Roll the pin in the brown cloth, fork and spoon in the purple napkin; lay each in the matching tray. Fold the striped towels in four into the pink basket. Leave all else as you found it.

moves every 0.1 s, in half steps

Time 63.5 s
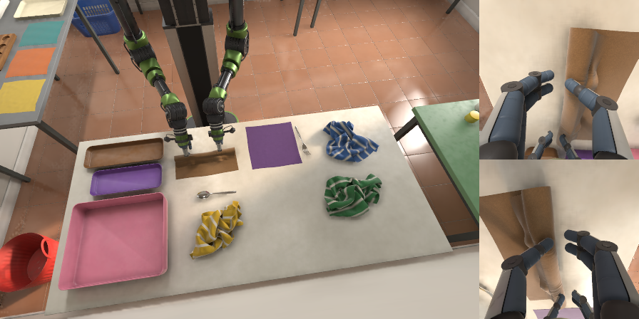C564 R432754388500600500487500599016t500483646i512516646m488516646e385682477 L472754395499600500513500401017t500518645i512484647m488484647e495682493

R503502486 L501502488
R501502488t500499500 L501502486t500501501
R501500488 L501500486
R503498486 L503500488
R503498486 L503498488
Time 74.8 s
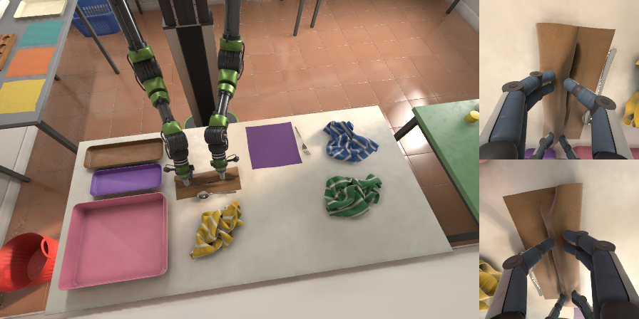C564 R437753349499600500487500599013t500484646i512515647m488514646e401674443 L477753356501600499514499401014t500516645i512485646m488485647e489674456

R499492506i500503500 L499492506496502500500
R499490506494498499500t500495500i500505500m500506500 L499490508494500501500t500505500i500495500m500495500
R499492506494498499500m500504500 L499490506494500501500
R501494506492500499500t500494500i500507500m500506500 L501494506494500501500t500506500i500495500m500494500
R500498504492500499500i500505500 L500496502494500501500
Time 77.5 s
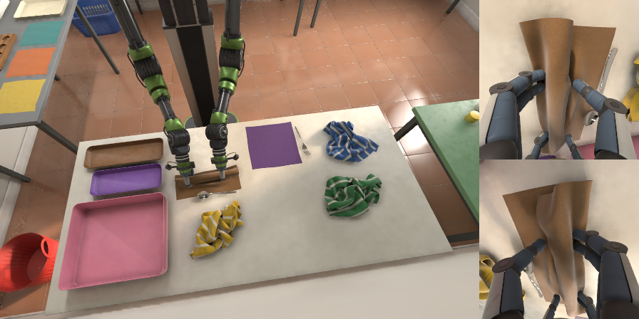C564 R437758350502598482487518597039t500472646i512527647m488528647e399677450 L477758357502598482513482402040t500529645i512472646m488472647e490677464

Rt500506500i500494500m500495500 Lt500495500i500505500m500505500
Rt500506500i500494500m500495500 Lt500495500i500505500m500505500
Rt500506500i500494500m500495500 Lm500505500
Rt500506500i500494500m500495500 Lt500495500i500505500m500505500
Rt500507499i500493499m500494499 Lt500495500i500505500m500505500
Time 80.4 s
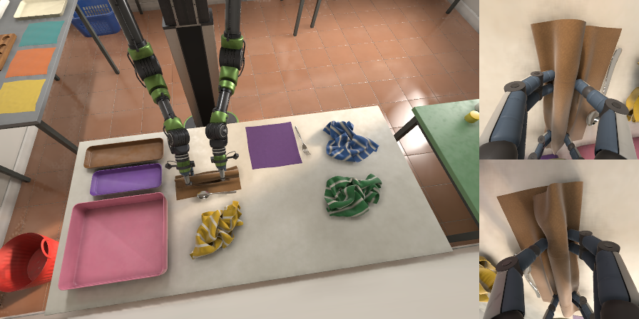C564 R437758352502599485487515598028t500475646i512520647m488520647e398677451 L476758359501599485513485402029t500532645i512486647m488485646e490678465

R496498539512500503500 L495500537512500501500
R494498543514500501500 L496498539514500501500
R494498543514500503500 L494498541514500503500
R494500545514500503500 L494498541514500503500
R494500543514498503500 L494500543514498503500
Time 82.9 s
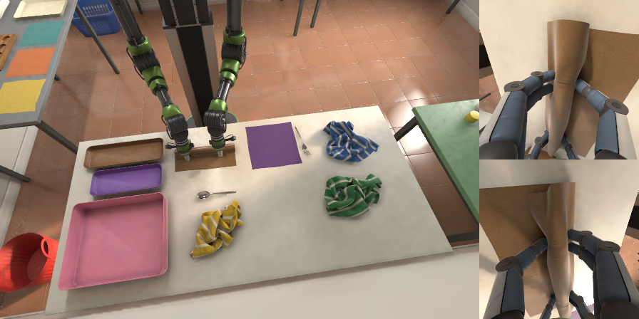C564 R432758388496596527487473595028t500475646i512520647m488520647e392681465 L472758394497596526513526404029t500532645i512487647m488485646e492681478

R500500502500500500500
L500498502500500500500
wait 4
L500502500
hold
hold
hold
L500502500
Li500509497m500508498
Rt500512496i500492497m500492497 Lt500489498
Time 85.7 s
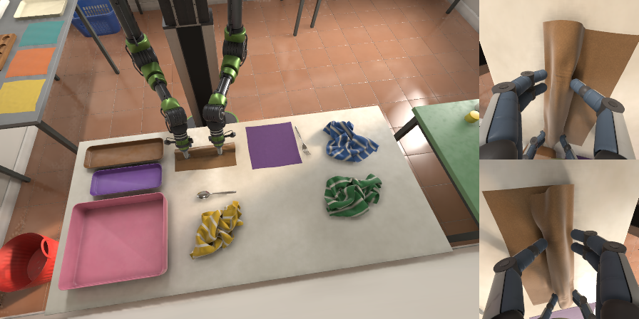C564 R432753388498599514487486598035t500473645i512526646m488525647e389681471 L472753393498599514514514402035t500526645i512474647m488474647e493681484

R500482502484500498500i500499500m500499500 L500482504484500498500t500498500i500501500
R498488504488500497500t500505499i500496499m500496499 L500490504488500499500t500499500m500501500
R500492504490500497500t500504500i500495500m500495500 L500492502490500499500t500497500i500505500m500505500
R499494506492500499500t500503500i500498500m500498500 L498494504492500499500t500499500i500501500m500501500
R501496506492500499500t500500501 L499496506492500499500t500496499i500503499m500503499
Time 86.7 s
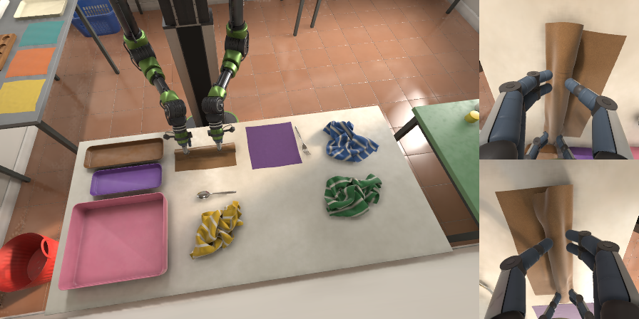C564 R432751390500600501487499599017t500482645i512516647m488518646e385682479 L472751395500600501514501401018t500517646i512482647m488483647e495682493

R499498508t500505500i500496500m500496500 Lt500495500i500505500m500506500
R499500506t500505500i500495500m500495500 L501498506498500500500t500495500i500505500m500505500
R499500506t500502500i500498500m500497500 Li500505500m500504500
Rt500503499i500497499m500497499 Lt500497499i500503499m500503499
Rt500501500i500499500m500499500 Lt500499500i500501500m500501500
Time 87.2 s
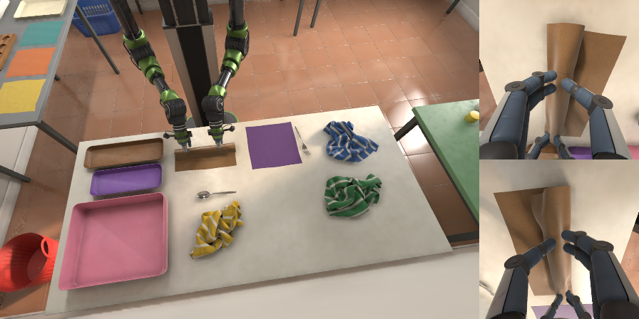C564 R432751391500600500487500599007t500488645i512512646m488513646e384682480 L472751395500600500514500401006t500511645i512488646m488489646e496682494

Rt500504499i500497499m500497499 Li500501500m500501500
Rt500507497i500495498m500495498
Rt500500501i500500501m500500501 Li500501500
Rt500498501i500501501m500501501
R502506500m500501501 L498504502
R502510500 L498508502
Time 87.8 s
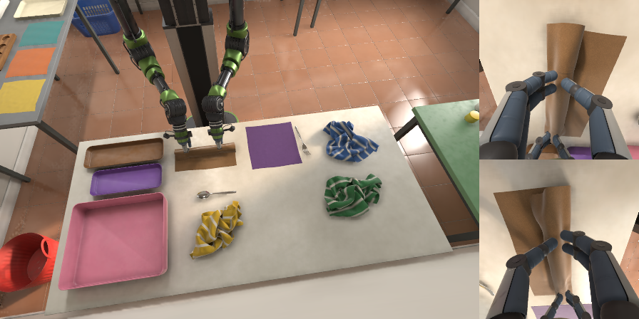C564 R432751391500600500487500599004t500489645i512510647m488511647e384682480 L472751395500600500514500401005t500512646i512489646m488489647e496682494

R500510500 L498510502
R500508502 L500506502
L500504502
R500502502498498500500
R500500496 L502502498
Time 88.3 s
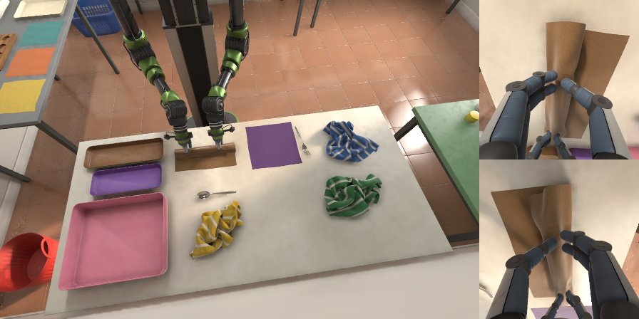C564 R432752390500600500487500599005t500489645i512510647m488511647e384682480 L472752395500600500514500401005t500511645i512489646m488489647e496682494

R501500492 L501502492
R503500486 L503502488
R503500486 L503502486
R501502486 L503502486t500501500
R501500488 L503502486
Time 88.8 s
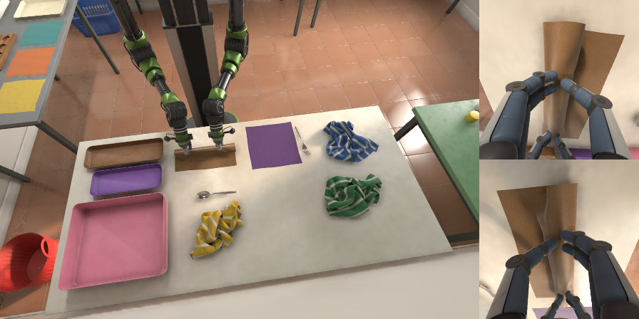C564 R432753388500600500486500599005t500488645i512510647m488511647e385682478 L472753393500600500514500401005t500511645i512489646m488489647e495682491

R501500488 L503502488500502498500t500501500
R503500488 L501500488
R503500486 L501498486
R503498486 L501498486
R503498486 L503498486
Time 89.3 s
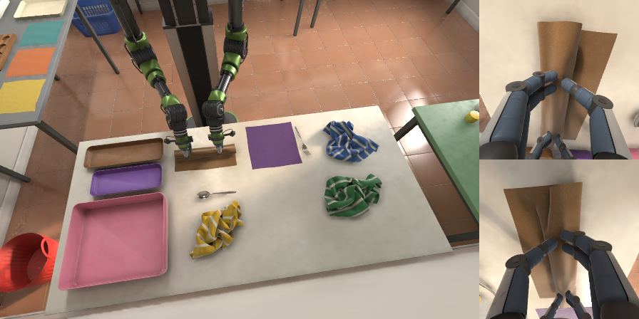C564 R433753385500600500486500599005t500488645i512511647m488511647e387682475 L472753390500600500513500401006t500512645i512489646m488489647e494682488

R503496486 L503498486
R501498486 L503498486
R501498488 L501498486
R501498488 L501498486
R503498488 L503498486
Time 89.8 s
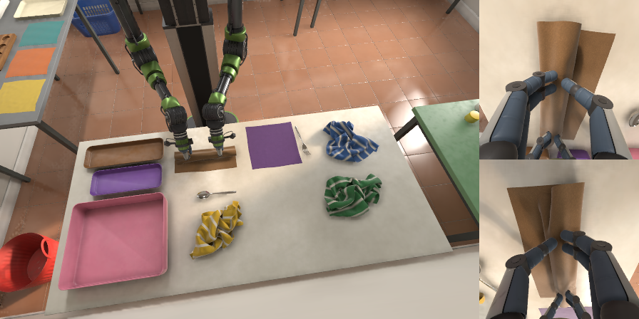C564 R433753382500600500486500599005t500488645i512511647m488511646e388681473 L473753387500600500513500401006t500512645i512489646m488489647e493681485

R503498486 L503498488
R503500486 L503500488
R501500486 L501500486
R501502486 L501502486
R503502486 L503502486
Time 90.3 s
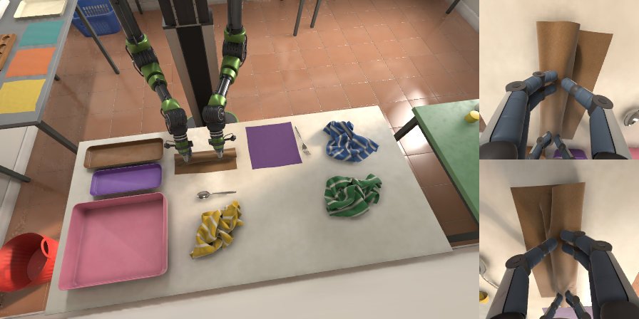C564 R433753378500600500486500599005t500488645i512511647m488511646e390681470 L473753383500600500513500401006t500512645i512489646m488490646e493681482

R503504486 L503504488
R503506486 L503506488
R503506488m500500501 L503506488
R503506488 L503508488m500497502
R503506490m500502502 L503508490i500499501
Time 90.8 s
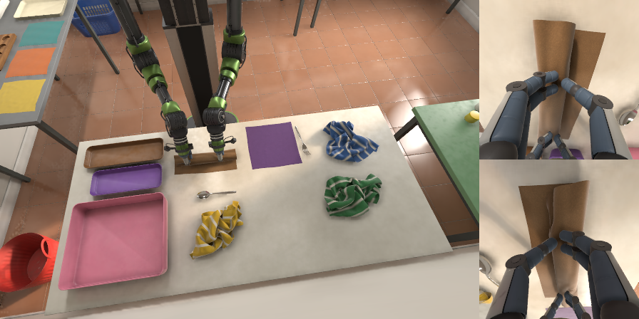C564 R434753375500600500486500599003t500488645i512509646m488508646e391681467 L474753380500600500513500401004t500512645i512491646m488492645e492681479

Lm500496502
R500506498i500502501m500504502 L502508498i500498502m500495502
hold
Rm500505502 Li500496502m500494503
Ri500503501m500506502 Lm500493503
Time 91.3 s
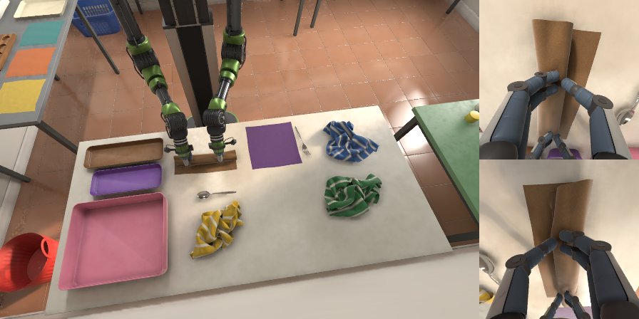C564 R434753373500600499486501599003t500488645i512509646m488508646e392681466 L474753378500600500513500401003t500512645i512492645m488492645e492680478

Ri500503502m500506503
Ri500504502m500507503 Li500495503m500492503
Li500495503
Rm500507503 Li500494503m500492503
R500508500 L502510502m500492503
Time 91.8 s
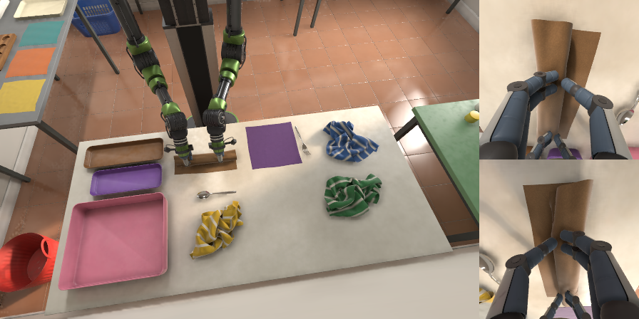C564 R434753373500600499486501599004t500488645i512510647m488509646e392681466 L474752378500600500513500401005t500512645i512491646m488490646e492680478

R500508496 L502510498
R501508492i500503501m500507502 L503510494
R501508490 L503510492
R501508490 L503510492
R501506490 L503508492i500495502m500493503
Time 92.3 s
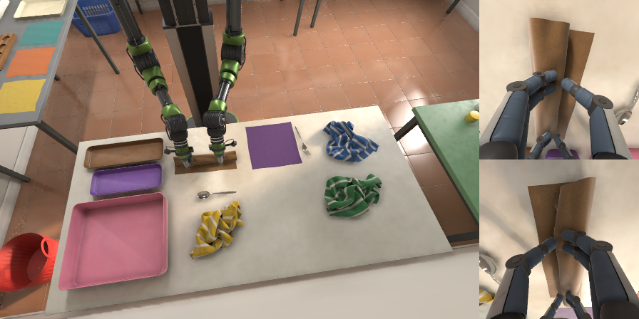C564 R435754371500600500486500599007t500488645i512513647m488512647e393680464 L474753376500600500513500401008t500512645i512488648m488487647e491680476

R501500490i500499500m500504502 L501504490
R501500490i500498499 L501502490i500501499m500498501
R501500490m500501501 L501500490i500503498
R503502488m500499500 L501500490i500504498m500503499
R503500488m500496498 L501502488m500505498
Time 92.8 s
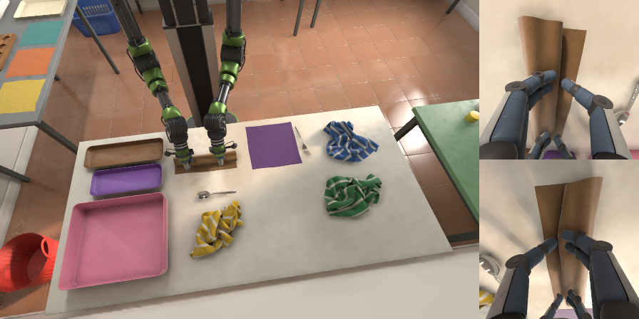C564 R435754369500600500486500599008t500488645i512511647m488516649e394680461 L475754374500600500513500401009t500512645i512488647m488484649e491680473

R503500488i500499500m500495498 L503502488m500505498
hold
R500500496 L502500496m500502499
R500500500
hold
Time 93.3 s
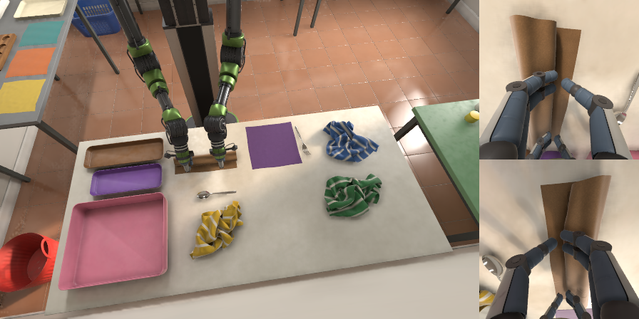C564 R435754367500600500486500599005t500488645i512510647m488511647e394680460 L475755372500600500513500401006t500512645i512489647m488489647e491679472

hold
R500494502 L500494502
R500490502 L498490502
R498482502500502500500 L498482504500498502500
R498480504 L498478504
R499480506 L501480506
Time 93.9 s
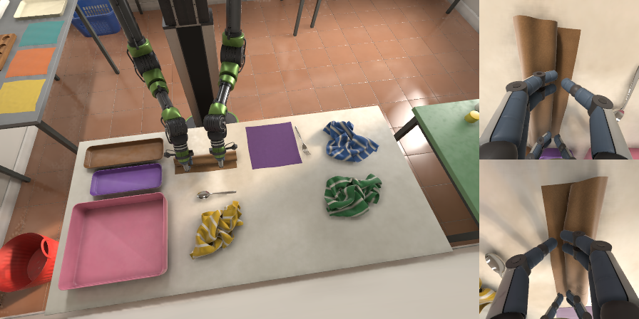C564 R435752367500600500487500599005t500488645i512510647m488511647e394680460 L475752372500600500514500401006t500512645i512489647m488489647e491679472

R499484508 L501484506
R499490510502500500500 L499490510
R497494514 L498492516
R498496520 L496496522
R496496524 L496496526
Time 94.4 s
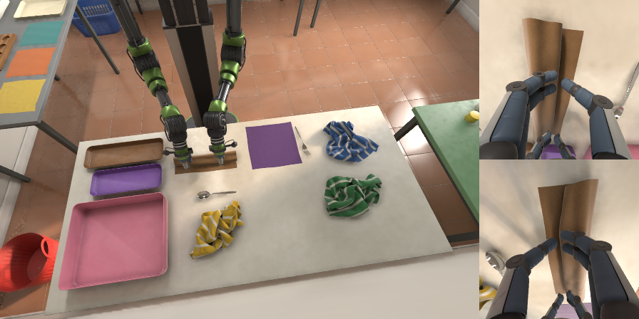C564 R435750369500600500487500599005t500488645i512510647m488511647e393680462 L474750374500600500514500401006t500512645i512489647m488489647e491680475

R496496522 L496496524
R498498518 L498498518
R499500512 L497500512
L499500506
hold
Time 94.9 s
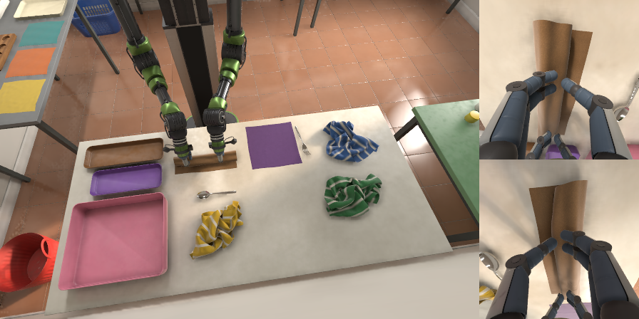C564 R434750372500600500487500599005t500488645i512510647m488511647e392681465 L474750378500600500514500401006t500512645i512489647m488489647e492680478

hold
Rt500499500i500502500m500501500 Lt500501500i500499500m500499500
hold
R498498502t500496500i500504500m500504500 L500498504t500504500i500496500m500496500
Rt500496500 L500500504498500500500
R498498504498500500500t500494500i500506500m500506500 L501500506t500506500i500494500m500494500
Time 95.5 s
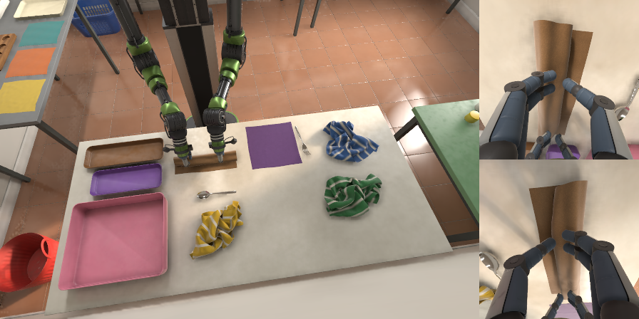C564 R434750372500600500487500599011t500485645i512513647m488514647e392681465 L474750378500600500514500401011t500515645i512487647m488487647e492681478

L499500506
R500500504t500494500i500506500m500506500 L499500506498502498500t500506500i500494500m500494500
R498500504498500500500
R498502504t500494500i500506500m500506500 L500500504t500505500i500494500m500494500
R498502504496500498500 L500500504498500500500t500504500
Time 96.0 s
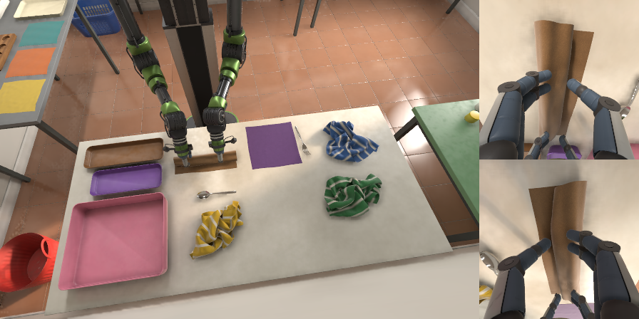C564 R434750373500600499487501599025t500478645i512520647m488521647e392681466 L474750378500600499513499401025t500522645i512480647m488480647e492681479

Rt500495500i500505500m500505500 L501502506496500500500t500505500i500495500m500495500
R499502506 L499502506
R500504504496500500500t500495500i500505500m500505500 L499504506496500498500t500505500i500495500m500495500
R501508506494500501500t500497500 L498508504496500498500
R500512504494500499500t500497500i500504500 L500512504494500499500t500503500i500496500m500496500
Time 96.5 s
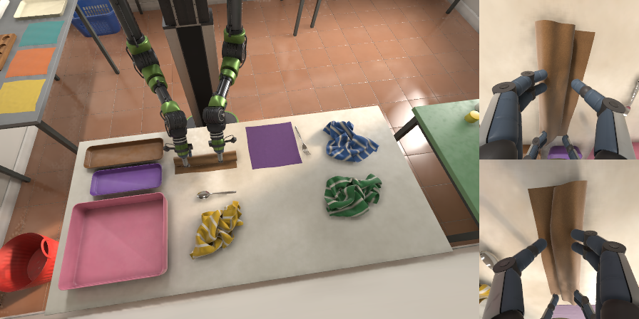C564 R434751373500600496487504599038t500471646i512527647m488527647e391681467 L474751379501600496513496401038t500529645i512473647m488473647e492681481

R498516504494500499500i500502500 L500516504494500499500i500498500m500498500
R500518504 L500518504494500499500
R500520504496500500500 L498520504
R500520504496500500500 L498520504496500500500
R498520502m500500499 L500520504
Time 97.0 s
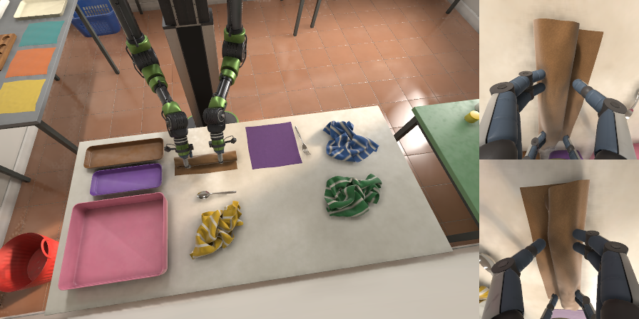C564 R434755374501600493487507599042t500470646i512529647m488529647e390681468 L474755380501600493513493401042t500530645i512471647m488471647e493681482

R500516502 L500516504
R500512502498500500500 L500512502498500500500
L500508502
R500502502
hold
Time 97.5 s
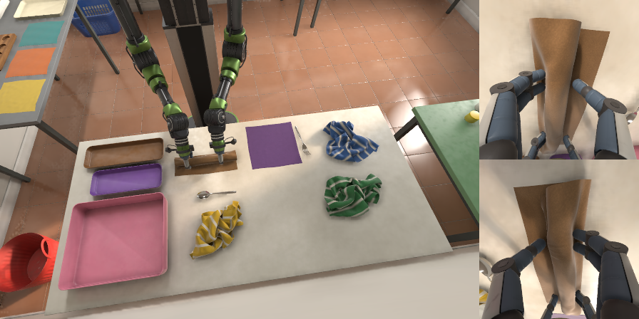C564 R434758374501600492487508599042t500470646i512529647m488529646e391681468 L474758380501600492513492401042t500530645i512471647m488471647e493681482

hold
Rt500504500i500495500m500497501 Lt500496500i500505500m500505500
Rt500505500m500496501 Lt500495500
Rt500505500i500495500m500496500 Lt500495500i500505500m500505500
Rt500505500i500494500m500495500 Lt500495500i500505500m500505500
Rt500505500i500494500m500494500 Lt500495500i500505500m500505500
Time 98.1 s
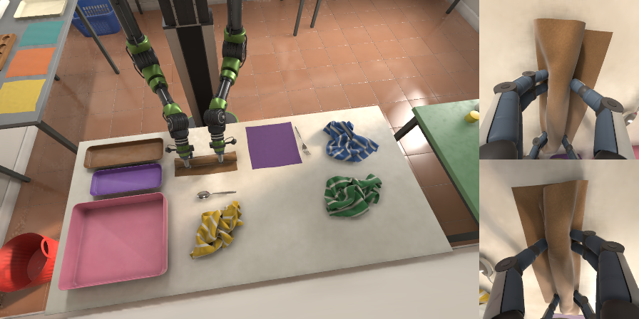C564 R434758374501600492487508599032t500475646i512524647m488525647e391681468 L474758380501600492513492401032t500525645i512476647m488476647e493681482

Rt500505500i500494500 Lt500495500i500505500m500505500
Rt500506500i500494500m500494500 Lt500494500i500506500m500506500
Rt500502499i500493499m500493499 Lt500499499i500507499m500507499
Ri500492499 Lt500499499i500508499m500508499
Rt500504499i500496499m500497499 Li500508499m500508499
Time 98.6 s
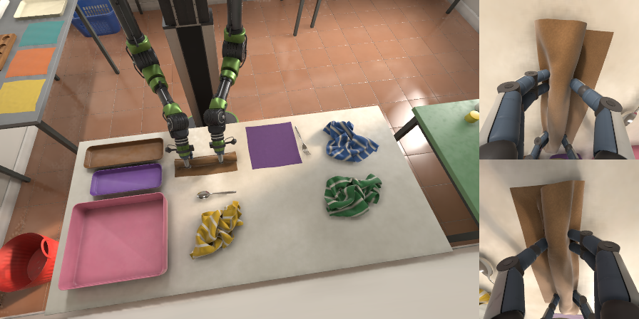C564 R434758374501600492487508599029t500475647i512521648m488523648e391681468 L474758380501600492513492401031t500525646i512478648m488478648e493681482

Rt500510498i500494498m500494498 Li500508499m500508499
Rt500515496i500491496m500491497 Lt500498499i500508499m500508499
Rt500518494i500487495m500488496 Li500509498m500509498
Lt500498499i500509498m500503498
Lt500498499i500509498
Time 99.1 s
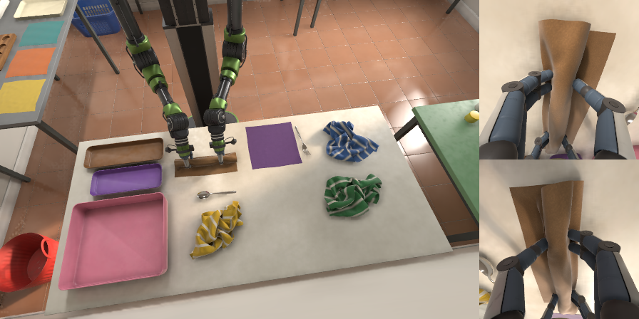C564 R434757374501600492487508599028t500476646i512521647m488522647e391681468 L474758380501600492513492401030t500530646i512483648m488482648e493681482

Li500504498m500504498
Lt500492498i500507497m500507498
Lt500487497i500511496m500510497
Lt500484495i500513495m500513496
hold
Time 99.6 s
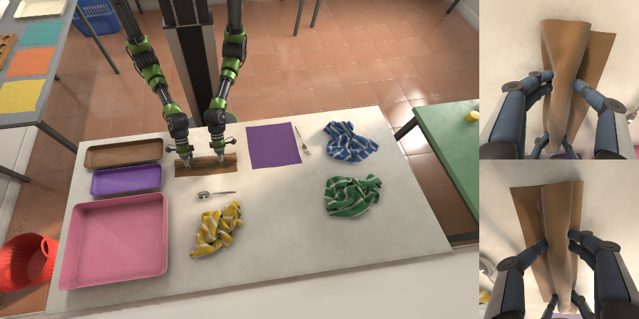C564 R434757374501600492487508599028t500477646i512521647m488522647e391681468 L474758380501600492513492401029t500530646i512484647m488483647e493681482

hold
Lt500485496
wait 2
R500502500504500500500 L500500500504500500500
R500500500508500499500 L500498500508500501500
R500500498514498501500 L500498498514500503500
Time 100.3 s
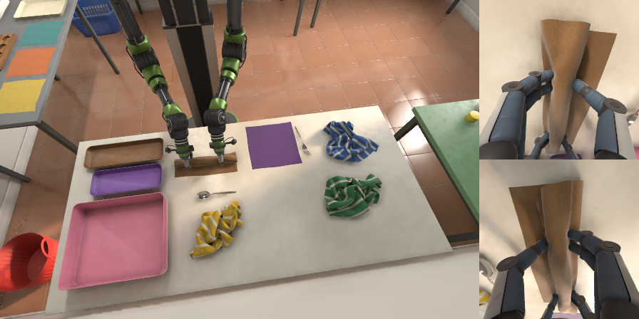C564 R434757373501600494487507599027t500477646i512521647m488522647e391681468 L474758380501600494513493401028t500529645i512484647m488483647e492681481

R500498496518498502500 L500498496518498502500
R500498496522498504500 L499496494522500504500
R500498496526500504500 L500496496524500504500
R500498498526500504500 L502496496526500504500
R500496498526500504500 L500496498526500504500
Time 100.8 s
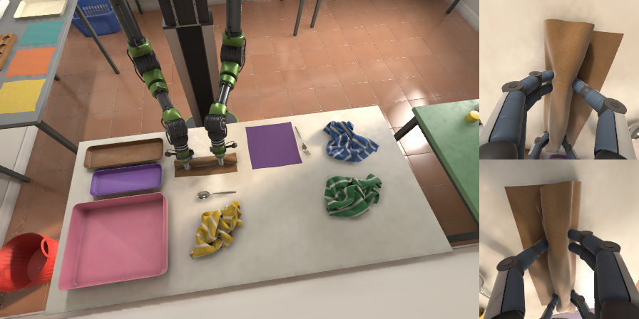C564 R434757373499599511486489598027t500477645i512521647m488521647e394680460 L474757379498599511513511402028t500529645i512484647m488483647e491680473

R500496500526500504500 L500496498526498504500
R500496498526500504500 L500496498526500504500
R500498498526500504500 L500496498526500504500
R500498500528498503500 L500498500528500503500
R500498502528498503500 L500498502528500503500
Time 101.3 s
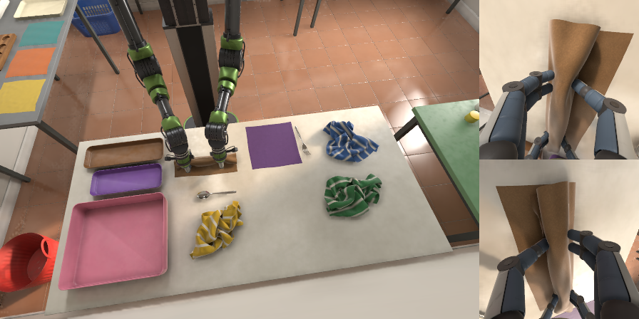C564 R434757373496595531487469594025t500479645i512521647m488521647e398677449 L474756379496595531513531406026t500528645i512485647m488484647e489676462

R500498502531500505500 L500498502531500505500
R500498504531500505500 L500498504533500505500
R501498506533500505500 L501498506533500505500
R499498510532500503500t500512496 L499498508530500503500
R499500512530500503500t500506498i500493498m500493498 L499498510528500503500
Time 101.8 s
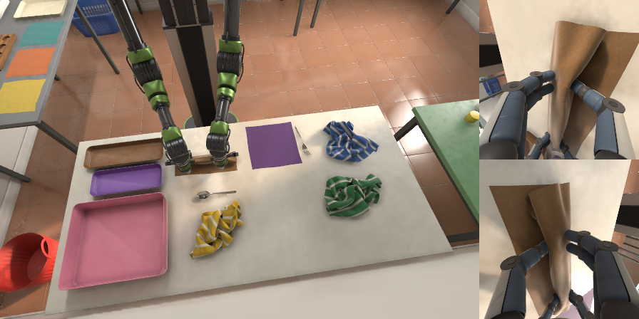C564 R434756373494586550488450586015t500485643i512517646m488518646e403670436 L474756379493587550511550414022t500525644i512486647m488485647e488670448

R497502514524500504500t500500501i500497499m500497499 L497502514526498504500t500493499i500509497m500508497
R497502514520500504500t500499501i500497500m500498500 L498504516522498504500t500499501i500504499m500504499
R498502516516500502500t500500501 L498504518516500502500
R498500516510500501500t500503499i500496499m500497499 L498504520512500501500m500504499
R498500518506500501500t500504499i500495499m500496499 L498502522508500501500t500498500i500505499
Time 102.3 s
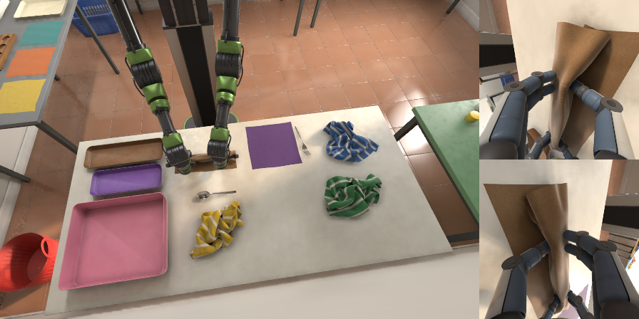C564 R434756376492577563489437577010t500487643i512514646m488515645e406665428 L473755382491577563511563423018t500523644i512488646m488487646e488665439

R496500520506500501500t500505499i500494499m500495499 L498502524506500501500
R496500524t500505498i500494498 L496502526m500504499
R496500526504500500500t500505499i500493498m500494499 L496504526504500500500m500504499
R497502528504500500500t500506498i500492497m500494498 L497504528504500500500
R495502531t500506498m500493498 L497504530504500500500
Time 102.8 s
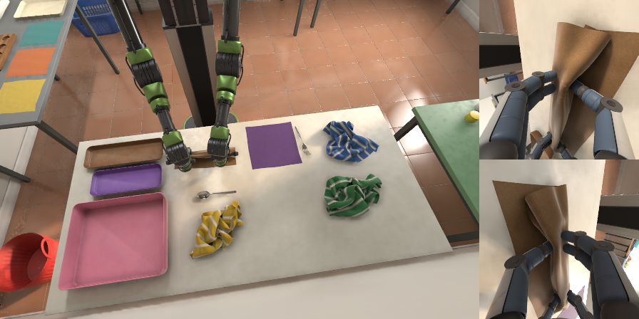C564 R433756381492575566489434574003t500492642i512511645m488512645e405667430 L473755387491575566510566426017t500523645i512488646m488488646e488667441

R493502533504500502500t500503500i500494499m500495499 L495502533m500504499
R493502535t500501500i500495499m500496499 L495502535502500500500
R494502539t500501500i500495499m500496499 L495502537502500500500
R494504539502500500500t500503499i500493498m500494498 L495504537502500500500i500504499
R494504539t500504499 L496504539t500497499
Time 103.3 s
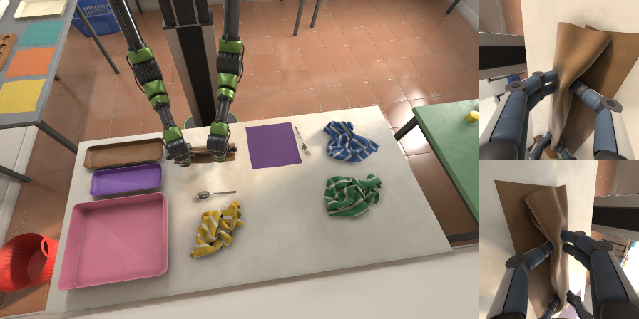C564 R432755388491574567490432573001t500492642i512510646m488511645e403671437 L472755393491574567510568427017t500522645i512489646m488488646e488670448

R494504539t500505498i500492497m500493497 L495504537
R495504533t500506498i500491497 L497504532m500504499
R496504526m500492498 L496504524500500500500
R498504518 L498504516t500498500
hold
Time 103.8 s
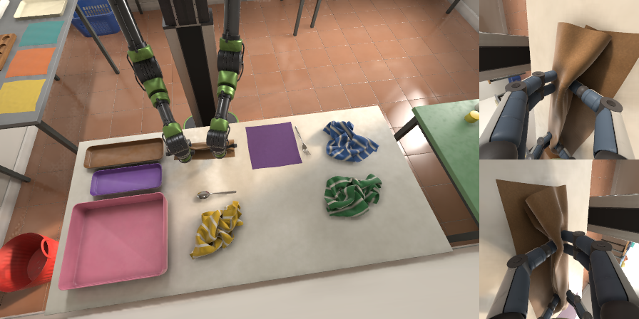C564 R431755393491573567490432573000t500495642i512510646m488510646e401674442 L471755398491573567510568427017t500522644i512488647m488488646e488673453

Rt500504498i500491496m500492497
L500504504500500500500
hold
Rt500504499i500491497
hold
Rt500503499i500493497m500493497
R498504504t500498501i500497499m500497499 L500502504
Rt500490503i500504500m500504500 L500500502498500500500
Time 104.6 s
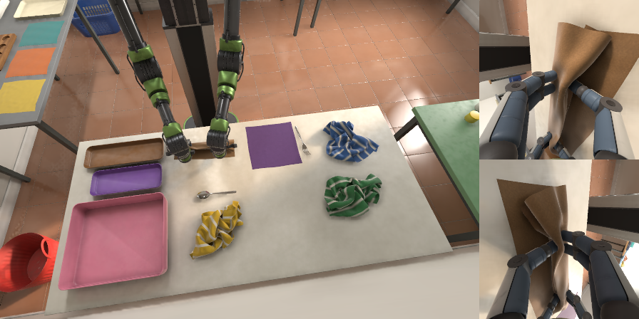C564 R431755393491573568490432573000t500495642i512509646m488510646e401674443 L471755398491573568510568428016t500522644i512489647m488488646e488673453

R500502502496500500500t500488504i500506501m500506501 L500500500496500500500i500505499
R500498500494500501500t500486503i500509501m500509501 L500496500494500499500i500504499
R502494498490500501500t500492501i500508500m500508501 L500494498490500499500t500498500i500499499m500499499
R502490496488500499500t500494500i500508500m500507500 L500494498486500497500t500500501i500492500m500492500
R500490496484500498500i500504500m500504500 L502492498482500498500t500501501i500489501m500490501
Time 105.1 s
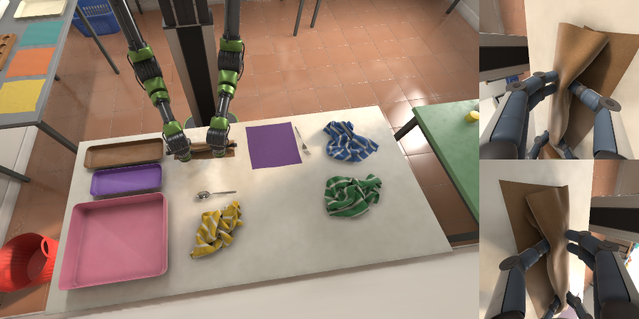C564 R431755392491576564490435575022t500480645i512519646m488519647e400675445 L471755398491576564510565425015t500520644i512489646m488488646e489674456

R500488498478500498500t500496500i500504500m500504500 L502488498478500496500t500504501i500489501m500489501
R500488498474500496500m500502500 L500486500474500496500
R500486500470500497500 L500486500469500495500i500496500
R500486502469500495500 L500486502470500497500
R500488504469500495500 L500488504470500497500
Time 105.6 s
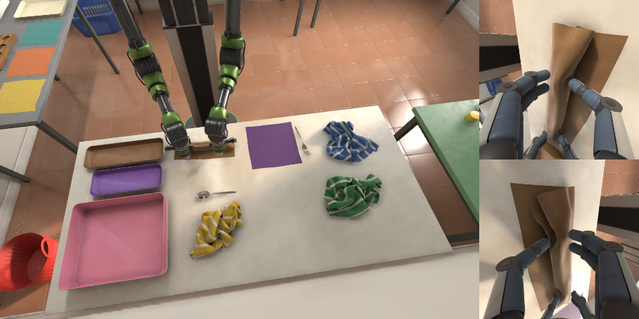C564 R432753391493586551489449585029t500477645i512523646m488522646e396679456 L472753397493586551512551415029t500524645i512478647m488478647e490678468

R501488506471500495500 L498488504472500497500
R499490506472500497500 L499488506471500495500
R499488508472500497500 L499488506471500495500
R499490508472500497500t500502500i500499500m500499500 L499490510472500497500t500499500i500501500m500501500
R499488510472500497500t500505498i500496499m500496499 L499490510472500497500
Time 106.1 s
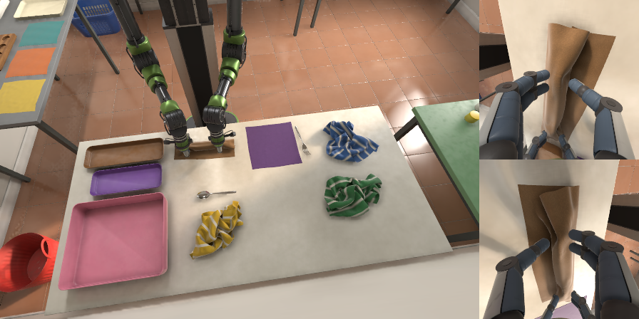C564 R432751392496595531487468594029t500476645i512523646m488522646e391681468 L472751397496595531513532406029t500524645i512477647m488477647e492681481

R497490512472500497500t500501500i500499500m500499500 L499490512472500497500t500498500i500502500
R497490514472500497500t500505499i500496499m500496499 L499490512472500497500t500494499i500505499m500505499
R497492514471500495500t500498501i500501501m500501501 L497490514472500497500t500499500i500501500m500501500
R499490514473500494500t500503500i500497500m500497500 L497490514472500497500t500495499i500505499m500505499
R499492514478500496500t500500501i500499501m500498501 L497492514476500496500t500499500i500501500m500501500
